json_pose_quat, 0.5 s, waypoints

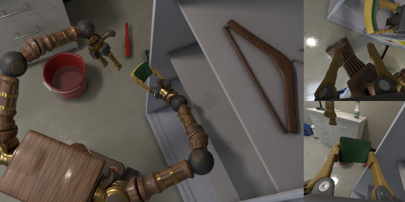R 566 -131 933, 41 88 -23, 89 -44 -13, 74. L 536 18 978, -12 -50 -86, -10 -85 52, 68. Camera -15 -337 2291, 33 9 -94, 37 -93 4
{"right": {"position": [0.566, -0.131, 0.933], "rotation": [0.367, -0.687, -0.380, -0.499], "gripper": 0.074}, "left": {"position": [0.536, 0.018, 0.978], "rotation": [0.265, 0.961, -0.064, -0.044], "gripper": 0.068}}

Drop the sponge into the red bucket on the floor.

{"right": {"position": [0.542, -0.057, 0.898], "rotation": [0.455, -0.567, -0.405, -0.555], "gripper": 0.073}, "left": {"position": [0.559, 0.014, 0.939], "rotation": [0.358, 0.928, -0.082, -0.059]}}
